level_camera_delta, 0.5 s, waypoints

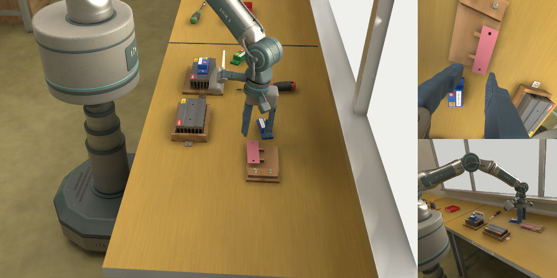R 104 827 1089, -13 99 1, -99 -13 4, 48. Base. Camera 1666, -1 62 79, 100 1 0

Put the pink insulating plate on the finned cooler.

R498536502 B500500500
